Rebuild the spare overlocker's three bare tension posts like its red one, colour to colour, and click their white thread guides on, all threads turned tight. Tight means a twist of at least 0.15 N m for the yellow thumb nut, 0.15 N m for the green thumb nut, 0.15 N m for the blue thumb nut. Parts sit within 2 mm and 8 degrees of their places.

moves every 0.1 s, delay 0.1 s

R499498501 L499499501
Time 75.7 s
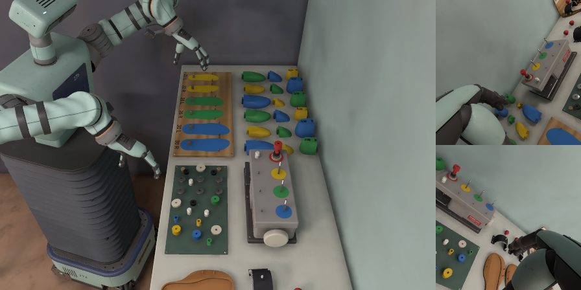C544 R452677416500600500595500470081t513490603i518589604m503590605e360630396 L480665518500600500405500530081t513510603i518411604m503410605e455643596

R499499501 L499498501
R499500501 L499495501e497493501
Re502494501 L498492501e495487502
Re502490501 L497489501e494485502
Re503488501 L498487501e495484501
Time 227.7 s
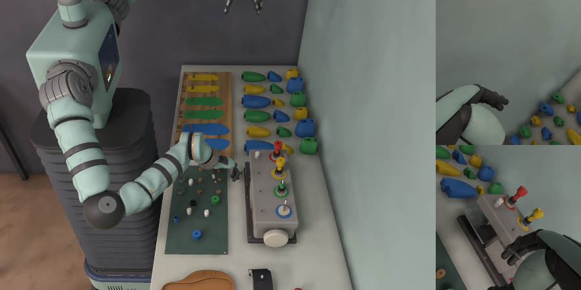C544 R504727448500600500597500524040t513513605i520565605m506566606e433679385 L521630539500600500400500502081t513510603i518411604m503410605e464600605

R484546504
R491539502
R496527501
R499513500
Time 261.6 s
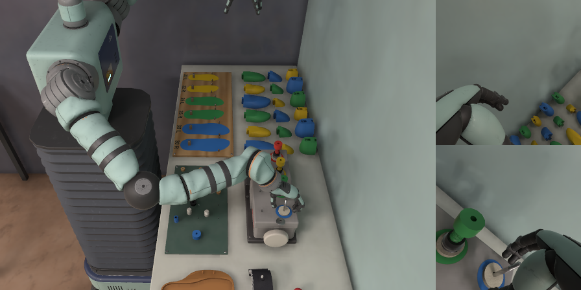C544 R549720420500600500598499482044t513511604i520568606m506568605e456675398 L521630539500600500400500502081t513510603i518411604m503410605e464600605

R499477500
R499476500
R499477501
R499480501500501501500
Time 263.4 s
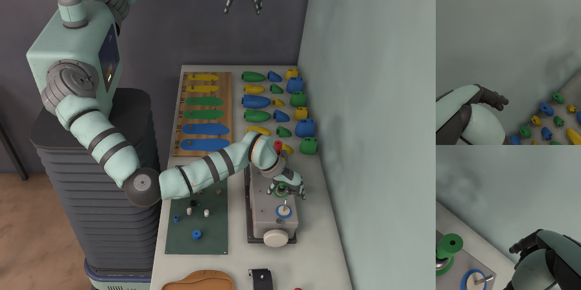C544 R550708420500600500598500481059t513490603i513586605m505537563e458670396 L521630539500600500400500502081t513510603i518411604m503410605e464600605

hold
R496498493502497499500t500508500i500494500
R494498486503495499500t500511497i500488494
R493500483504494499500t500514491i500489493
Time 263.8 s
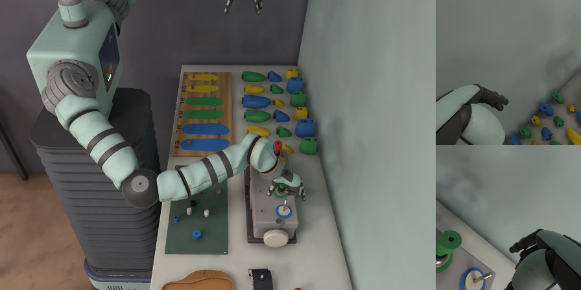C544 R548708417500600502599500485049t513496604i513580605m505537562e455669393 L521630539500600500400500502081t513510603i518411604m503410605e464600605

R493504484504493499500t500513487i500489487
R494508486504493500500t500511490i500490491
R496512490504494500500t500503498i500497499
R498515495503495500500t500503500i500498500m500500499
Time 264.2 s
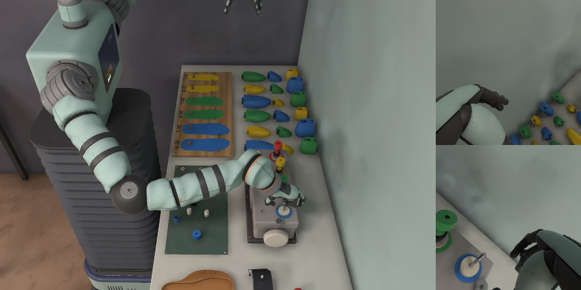C544 R546712411500600508600500495029t513510592i513568593m505537562e451670390 L521630538500600500400500502081t513510603i518411604m503410605e464600605

R498517498502497500500t500502498i500498498m500499500
R498516500t500501497i500499497
R499516501t500502498i500499498m500500501
R499516501t500502499i500499499
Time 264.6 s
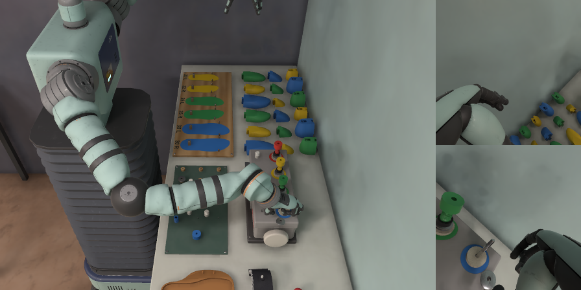C544 R546720410500599510600500498027t513512591i513567592m505536562e450674392 L521630539500600500400500502081t513510603i518411604m503410605e464600605

R499514501t500503499i500496499m500500499
R498508501t500502500i500498500m500500499
Rt500501500i500498500
Rt500503500i500497500m500500498
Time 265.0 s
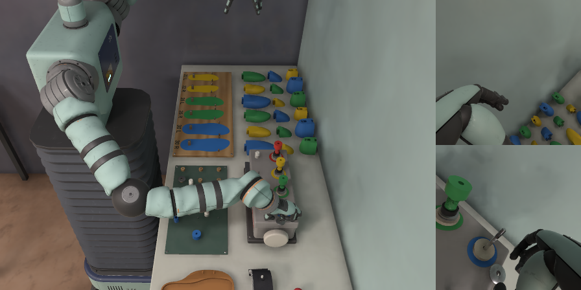C544 R546724410500599510600500498024t513514590i513564591m505536562e450676393 L521630539500600500400500502081t513510603i518411604m503410605e464600605

Rt500499500i500499500m500500501
R499499501t501500500i500501500m500500501
R500504501
R500509501
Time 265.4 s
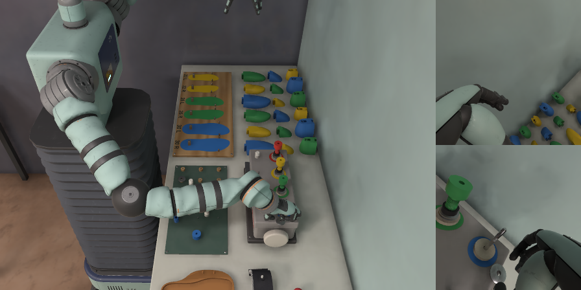C544 R546725410500599510600500498023t514515590i513564591m505536562e450676393 L521630539500600500400500502081t513510603i518411604m503410605e464600605

R499508501
R499505501
hold
hold
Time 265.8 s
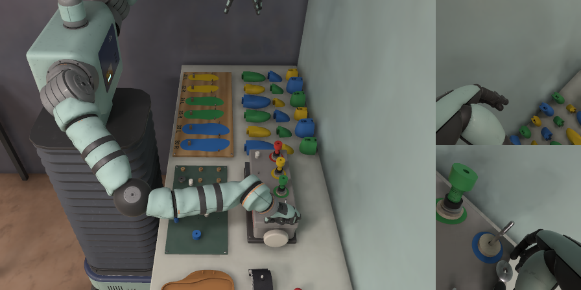C544 R546729410500599510600500498023t514515590i513564591m505537562e451677394 L521630539500600500400500502081t513510603i518411604m503410605e464600605

Rt500502500i500497500
R499499500t500504500i500495500
hold
Rt500503500i500495500
Rt500502500i500496500
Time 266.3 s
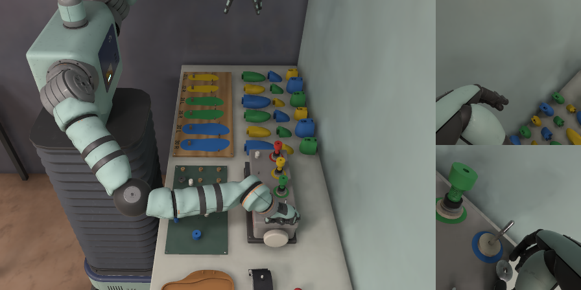C544 R546729410500599510600500498018t514518590i514560591m505537562e451677394 L521630539500600500400500502081t513510603i518411604m503410605e464600605

Rt500502500i500496500
Rt500503500i500496500
Rt501503500i501496500
Rt501504500i501496500
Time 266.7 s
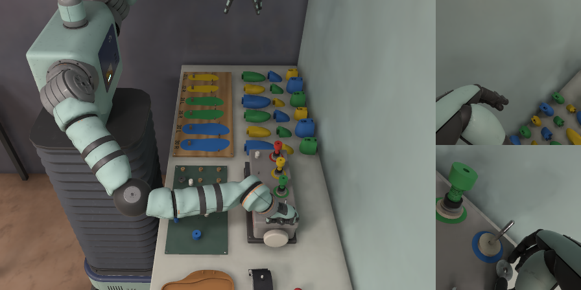C544 R546729410500599510600500498013t514520590i514556591m505536562e451677394 L521630539500600500400500502081t513510603i518411604m503410605e464600605

Rt500500499i500499500
Rt500502499i500497499m500500498
Rm500500497
Rt500504499i500496498
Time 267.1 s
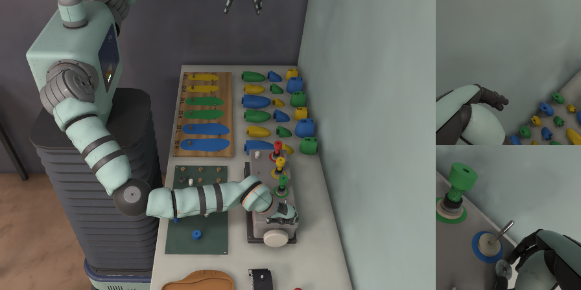C544 R546729410500599510600500498011t514522590i515555591m505537561e451677394 L521630539500600500400500502081t513510603i518411604m503410605e464600605

Rm500500497
Rm500500497
hold
Rm500500497
hold
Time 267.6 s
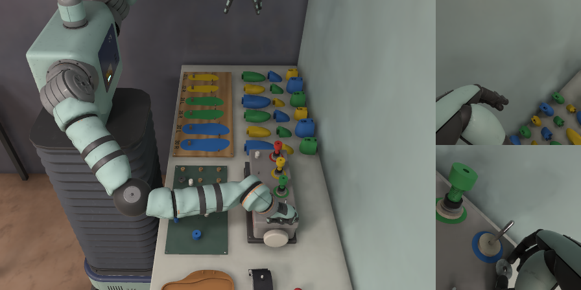C544 R546729410500599510600500498011t514522590i514555592m505537556e451677394 L521630539500600500400500502081t513510603i518411604m503410605e464600605

hold
Ri501495498m500501498
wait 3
R499496501
R499493501
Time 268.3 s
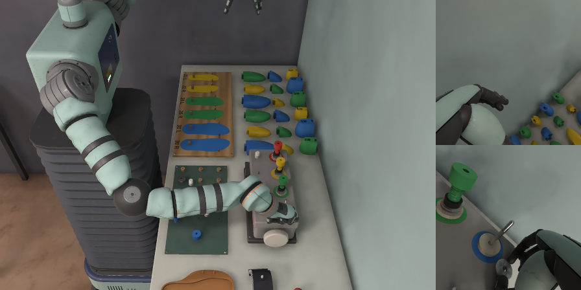C544 R546728410500599510600500498011t514523590i515555591m505538554e451677394 L521630539500600500400500502081t513510603i518411604m503410605e464600605

R499491500
R499488500
R498484501t500503500i500497500
R498481501
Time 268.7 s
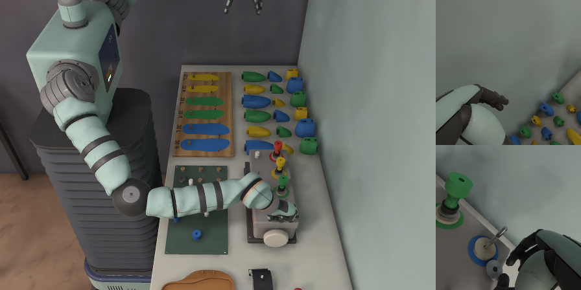C544 R546724410500599510600500498007t514525589i515550590m505538554e450675393 L521630539500600500400500502081t513510603i518411604m503410605e464600605

R499477501t500503501i500498502m500499509
R499475501t500503501i500497502
R500475503t500503501i500496501
R501483504t500504500i500495500
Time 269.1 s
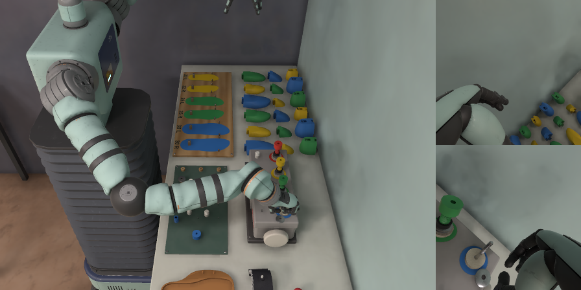C544 R546714411500599510600500498001t514528591i515548592m505536562e451671391 L521630539500600500400500502081t513510603i518411604m503410605e464600605

R500493502t501504500i501495499
R499497501t500504500
Rt500504500
R499499501t500498500i499506500
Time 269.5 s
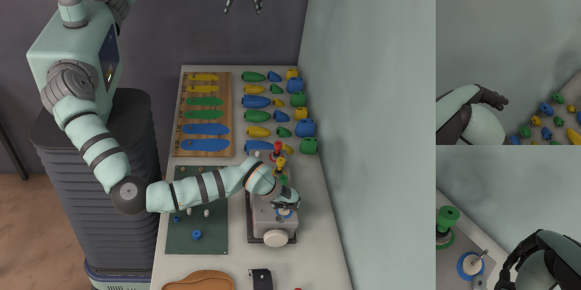C544 R547712411500599510600500498000t514532591i516543591m505536563e451671391 L521630539500600500400500502081t513510603i518411604m503410605e464600605

R498502502500503500500t500492499i498512500
R497505503500506500500t500486500i498516500
R497507504500507500500t499484501i498516500
R498507503500508499500
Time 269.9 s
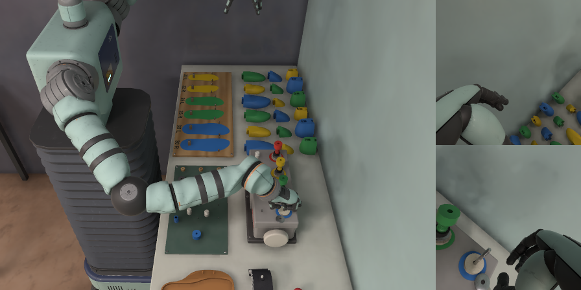C544 R546715412501599510600500491014t514521591i514559591m505537563e451672391 L521630539500600500400500502081t513510603i518411604m503410605e464600605

R498507502500508499500t499494500
R498508502500507500500
R499508502
R499508501
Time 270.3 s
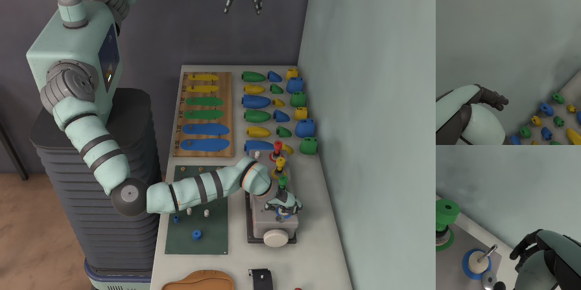C544 R546719413502599510598500481023t513515591i513564591m505537563e451675393 L521630539500600500400500502081t513510603i518411604m503410605e464600605

R499508500
R499507500
R499507501
R499506501
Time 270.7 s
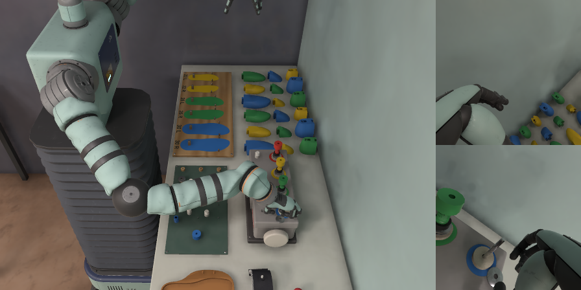C544 R546723413502599510598500481023t513515591i513564591m505537563e450676394 L521630539500600500400500502081t513510603i518411604m503410605e464600605

R499503501
hold
hold
hold
R498504500
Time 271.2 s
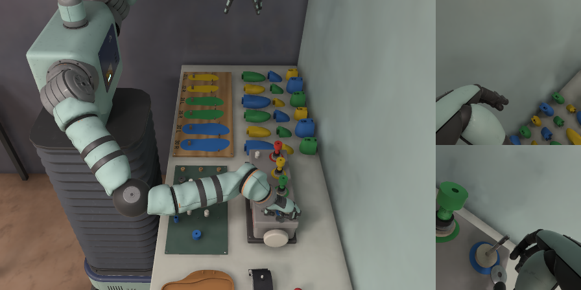C544 R546725413502599510598500481023t513515591i513564591m505537563e450677394 L521630539500600500400500502081t513510603i518411604m503410605e464600605

R498509500
R498508500
R499505500
hold
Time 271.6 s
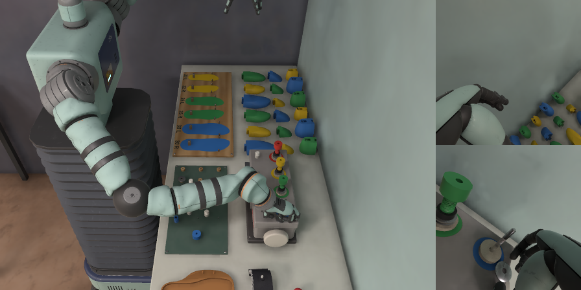C544 R546728413502599510598500481023t513515591i513564591m505537563e450678395 L521630539500600500400500502081t513510603i518411604m503410605e464600605

hold
R499499501
hold
Rt500502500i500497500
Rt501505500i501495500
R499500501
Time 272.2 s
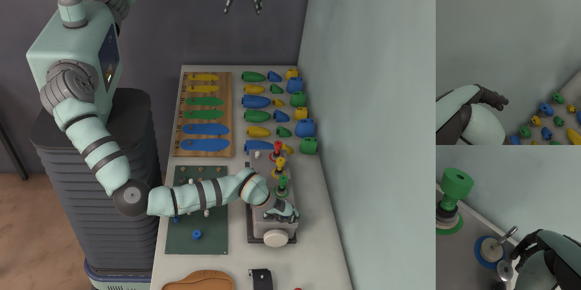C544 R546729413502599510598500481022t513515591i514563591m505537563e450678395 L521630539500600500400500502081t513510603i518411604m503410605e464600605

Ri501495500
Ri500495500
Rt500502500i500495500
Rt500502500i500495500
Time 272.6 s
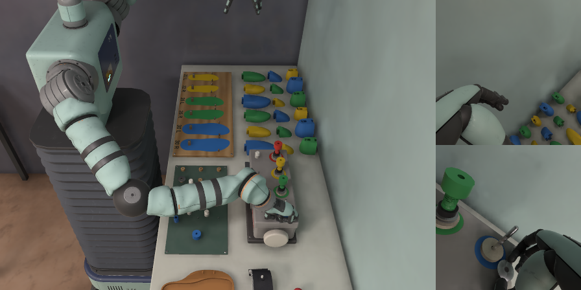C544 R546729413502599510598500481015t514519590i514557591m505537563e450679395 L521630539500600500400500502081t513510603i518411604m503410605e464600605

Rt500503500i500495500
Rt501504500i501495500
Rt500501500i500499500m500500499
Rt500503499i500498498m500500497
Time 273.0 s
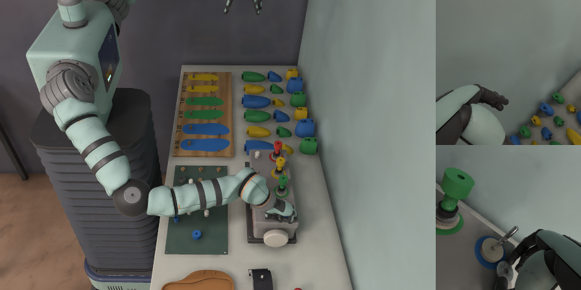C544 R546729413502599510598500481011t514521590i515554592m505537562e450679395 L521630539500600500400500502081t513510603i518411604m503410605e464600605

hold
R499499501t501504499i501495499m500500497
R499497501i501494499m500500497
R499495500
R499492500
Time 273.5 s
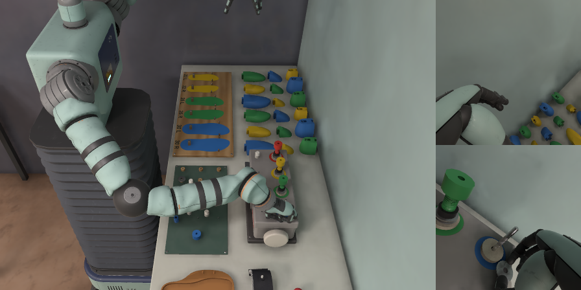C544 R546728413502599510598500481011t515522591i515554592m505537558e450678395 L521630539500600500400500502081t513510603i518411604m503410605e464600605

R499489500m500500497
R499484501
R499480501
R499478501
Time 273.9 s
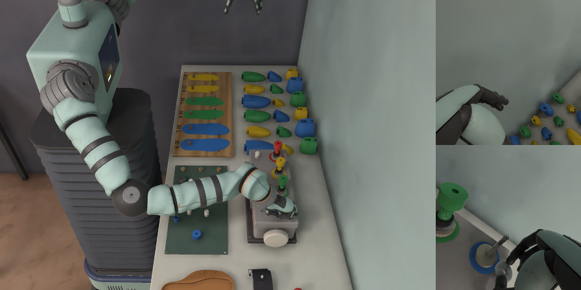C544 R546722413502599510598500481011t515522591i515554592m505537555e450676393 L521630539500600500400500502081t513510603i518411604m503410605e464600605

R499476501
R499475501
R500477503
R504482509
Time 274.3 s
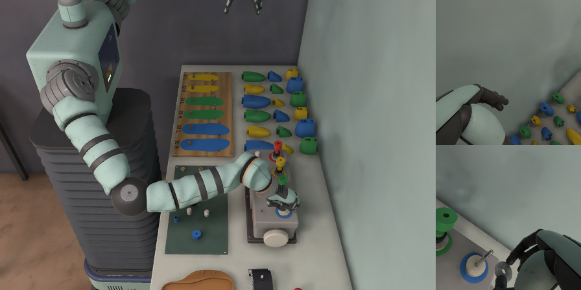C544 R546712413502599510598500481011t515522591i515554592m505537555e451672391 L521630539500600500400500502081t513510603i518411604m503410605e464600605

R507488515
R506497515
R505504513
R502504507t499503498m500501499
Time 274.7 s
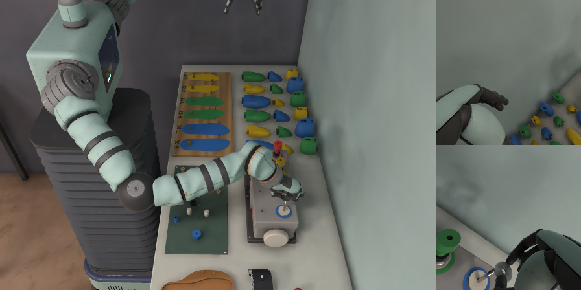C544 R549711419502599510598500481011t515522591i515554592m505537555e455672395 L521630539500600500400500502081t513510603i518411604m503410605e464600605

hold
hold
R499499500502500498500
R499500500505500496500
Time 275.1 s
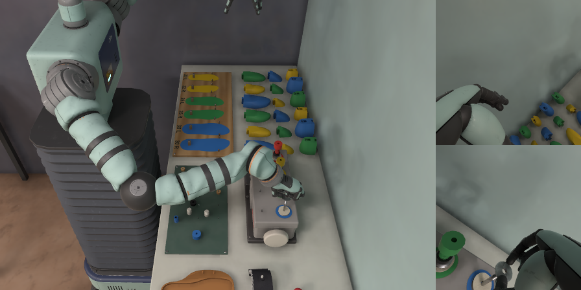C544 R550712419503599512598499481011t515522591i515554592m505538554e455673395 L521630539500600500400500502081t513510603i518411604m503410605e464600605

R499501500
R499502500501500499500
hold
hold
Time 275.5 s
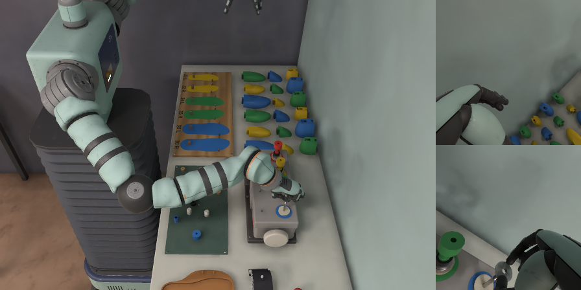C544 R550713419506599515598497481011t515522591i515554592m505538554e453674395 L521630539500600500400500502081t513510603i518411604m503410605e464600605

hold
R499500500
hold
R499501501
R499502501
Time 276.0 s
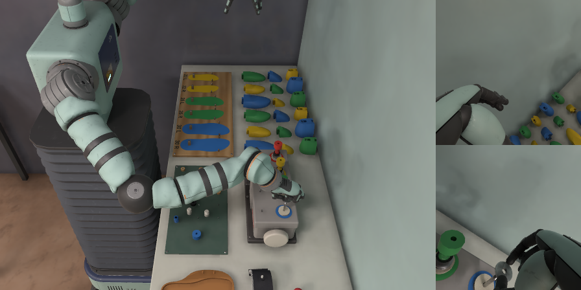C544 R550714419506599515598497481011t515522591i515554592m505538554e453674395 L521630539500600500400500502081t513510603i518411604m503410605e464600605

R498502501
R498502501
R499504500
R499507500
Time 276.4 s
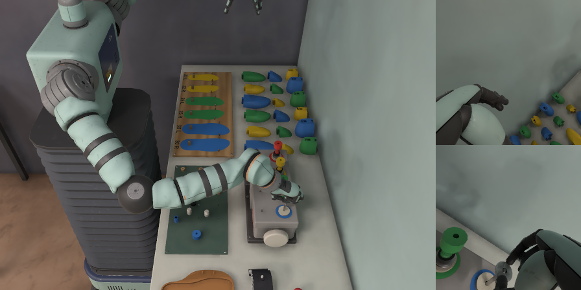C544 R550715419506599515598497481011t515522591i515554592m505538554e453675395 L521630539500600500400500502081t513510603i518411604m503410605e464600605

R499509500
R499510501
R499511501
R499511500
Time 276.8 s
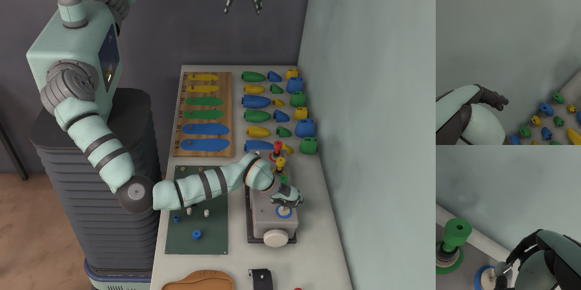C544 R550720419506599515598497481011t515522591i515554592m505538554e453677396 L521630539500600500400500502081t513510603i518411604m503410605e464600605

R499510500
R498508501
R498506501
R499503500
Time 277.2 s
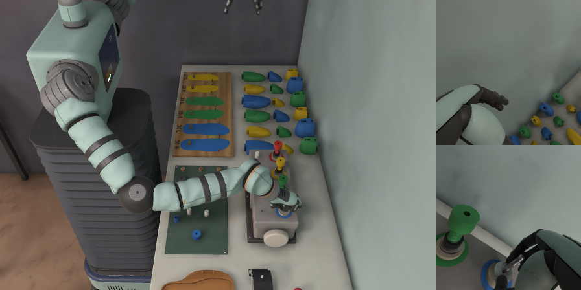C544 R550725419506599515598497481011t515522591i515554592m505538554e453679398 L521630539500600500400500502081t513510603i518411604m503410605e464600605

hold
R499499501
hold
hold
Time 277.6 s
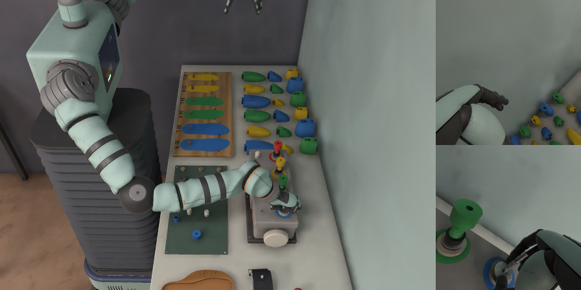C544 R550726419506599515598497481011t515522591i515554592m505538554e453679398 L521630539500600500400500502081t513510603i518411604m503410605e464600605

Rt499502499i501496498
R499499500t499501499i500499499
Rt500499500i500501500
Rt500498500
